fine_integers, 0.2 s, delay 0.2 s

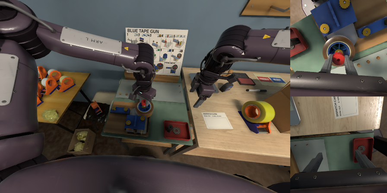R 454 -217 1032, 0 0 -100, -100 0 0, 90. L 432 42 984, 0 0 -100, 50 86 -1, 31. Base. Head 6 53. Camera 130 6 1437, 60 6 -80, 10 -100 0
45355,-21740,103234,22220,-22183,-57,8991,43231,4179,98447,-8201,-30287,75,3149,0,0,0,990,9181

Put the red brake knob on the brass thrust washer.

45355,-21734,103236,22216,-22178,-47,8991,43257,4180,97795,-8201,-30294,69,2160,-2,-6,-3,1009,9182
